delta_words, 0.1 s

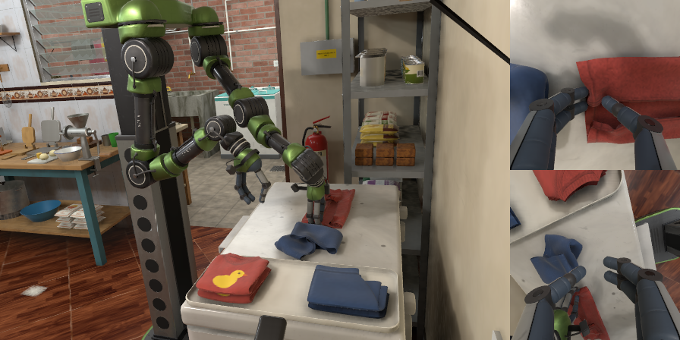R -37 446 1118, 13 99 -6, -82 14 55, 25, tips 0 -22 145, 12 20 147, -12 20 146. L 161 580 1210, 2 100 5, 46 -5 88, 19, tips 0 18 145, 12 -18 146, -12 -17 146. Base. Camera 598, -3 30 95, 100 9 0

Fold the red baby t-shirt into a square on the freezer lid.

R right 0 close 1t500500500i500500500m500501500 L right 2 down 2 away 5 tipaway 0 close 6t500497501i500504500m500504500 B500500500
